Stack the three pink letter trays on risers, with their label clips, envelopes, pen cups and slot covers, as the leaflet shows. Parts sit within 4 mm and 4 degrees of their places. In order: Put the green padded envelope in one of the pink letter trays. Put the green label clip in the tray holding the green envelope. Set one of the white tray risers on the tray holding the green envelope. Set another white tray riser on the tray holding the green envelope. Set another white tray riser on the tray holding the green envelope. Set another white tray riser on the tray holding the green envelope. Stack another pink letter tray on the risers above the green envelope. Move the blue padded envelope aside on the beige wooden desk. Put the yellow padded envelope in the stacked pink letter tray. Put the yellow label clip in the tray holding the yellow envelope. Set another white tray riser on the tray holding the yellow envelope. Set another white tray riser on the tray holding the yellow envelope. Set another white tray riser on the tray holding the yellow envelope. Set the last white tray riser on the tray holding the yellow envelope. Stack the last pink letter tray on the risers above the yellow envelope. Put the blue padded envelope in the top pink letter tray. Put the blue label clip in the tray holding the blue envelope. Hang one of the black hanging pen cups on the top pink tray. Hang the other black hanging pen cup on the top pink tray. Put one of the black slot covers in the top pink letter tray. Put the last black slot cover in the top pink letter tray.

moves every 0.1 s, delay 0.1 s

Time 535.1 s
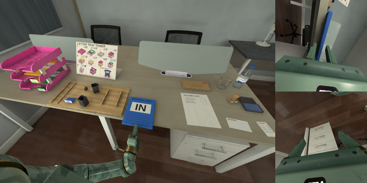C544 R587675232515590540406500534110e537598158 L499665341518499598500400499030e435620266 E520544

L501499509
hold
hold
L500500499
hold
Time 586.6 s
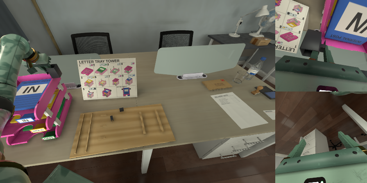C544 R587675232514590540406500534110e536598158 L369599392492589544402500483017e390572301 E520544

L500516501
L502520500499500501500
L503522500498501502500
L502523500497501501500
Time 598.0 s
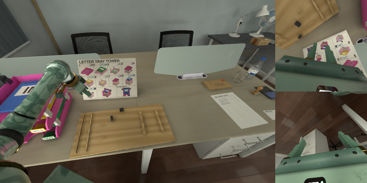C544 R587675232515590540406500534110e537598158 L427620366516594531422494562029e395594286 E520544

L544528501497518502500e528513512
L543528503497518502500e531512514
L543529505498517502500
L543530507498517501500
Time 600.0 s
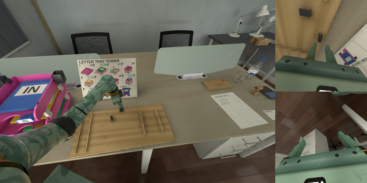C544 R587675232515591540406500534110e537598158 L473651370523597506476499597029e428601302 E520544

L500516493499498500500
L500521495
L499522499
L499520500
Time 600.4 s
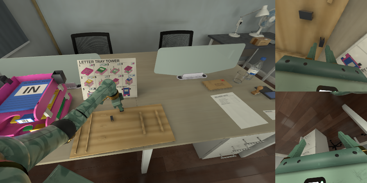C544 R587675232515590540406500534110e537598158 L473658368523597506474501597029e429603300 E520544

L500515500
L500508500
hold
hold
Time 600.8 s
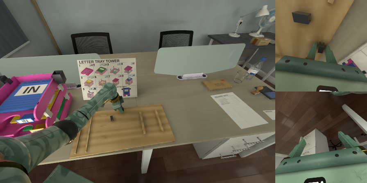C544 R587675232515591540406500534110e537598158 L473664368523597505474501597029e430603300 E520544

hold
hold
L500500499500500500471
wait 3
L499492500
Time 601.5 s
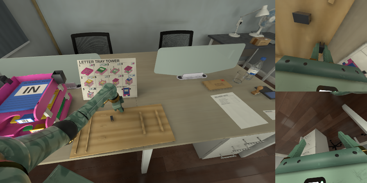C544 R587675232515591540406500534110e537598158 L473664368523597506474501597014e430604299 E520544

L497478499500499500500
L488468495500496499500
L473467490500492500500
L462469488499489500500e468499485
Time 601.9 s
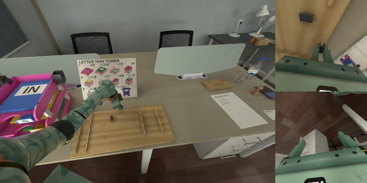C544 R587675232515591540406500534110e537598158 L470656367523597507472500596014e426603298 E520544

L458471487499488499500
L458471487499488500500
L458471487499488500500
L458471487499488500500
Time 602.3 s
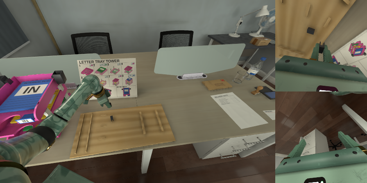C544 R587675232515590540406500534110e537598158 L453643362522597511455500589014e411602292 E520544

L458471487499488500500e465484485
L457471487499488500500e466482484
L457471487499488500500e466479484
L457470488500488500500e467476483
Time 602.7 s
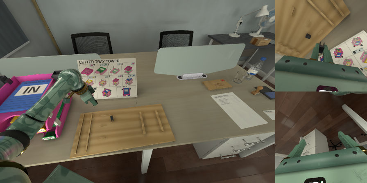C544 R587675232515590540406500534110e537598158 L437632358520597514441500581014e395595285 E520544

L458471488500488500500e470476482
L458471488499488500500e474477482
L458471488499488500500e478479482
L457470488499487500500e481480482
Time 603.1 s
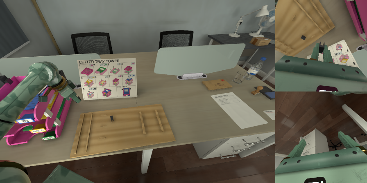C544 R587675232515590540406500534110e537598158 L415618352516597518426500567014e382585277 E520544

L457470488499487500500
L456472488500488500500
L454474488500487500500
L452480488500486500500
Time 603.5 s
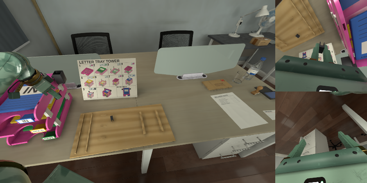C544 R587675232515590540406500534110e537598158 L396605346513597521415500552014e375578270 E520544

L450488487500486500500
L448496486499485501500e499504487
L447499486499485501500e501506490
L446500486500485500500
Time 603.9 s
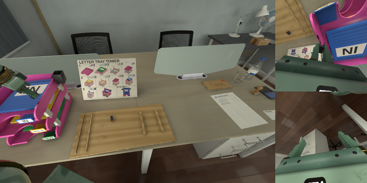C544 R587675232515590540406500534110e537598158 L375599340509597523406501533014e374577263 E520544

L446500486500485500500
L446500486500484501500
L446500485500484501500
L446500485500485501500e501500505
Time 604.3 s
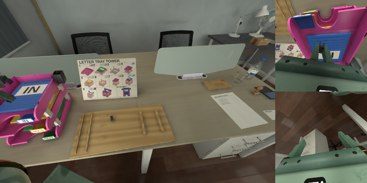C544 R587675232515590540406500534110e537598158 L352600333504597524401501511014e374578261 E520544

L445499485500484501500
L449499486500485501500
L458500488500488502500
L472500491500492502500
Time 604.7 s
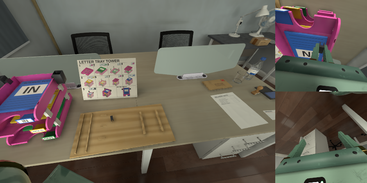C544 R587675232515590540406500534110e537598158 L330600327499597524401501489014e373575264 E520544

L488500496500496501500
L497500499
hold
hold
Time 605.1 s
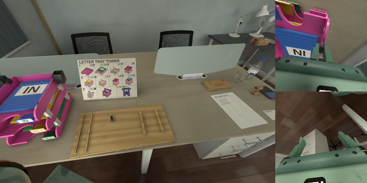C544 R587675232515590540406500534110e537598158 L323600324496597523402500482014e372573266 E520544

hold
L496505499501499499500
L493510499501498499500
L494512499
L497512499
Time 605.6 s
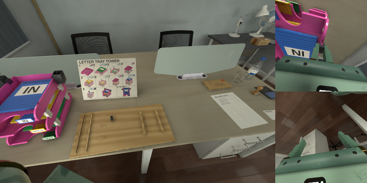C544 R587675232515590540406500534110e537598158 L321602324496597524402501481014e373574266 E520544

L499507499
hold
L500500500
hold
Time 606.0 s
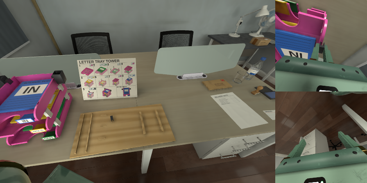C544 R587675232515590540406500534110e537598158 L320606324496597524402501480014e373575266 E520544

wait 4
L501499500
hold
hold
hold
L501500500
L502501499
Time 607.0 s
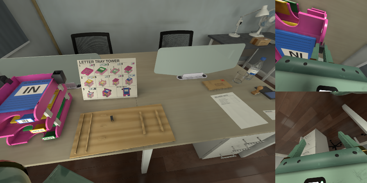C544 R587675232515590540406500534110e537598158 L320606324496597524402501480014e373575266 E520544

L501505499
L500509500
L500511500
L500511500500500501500
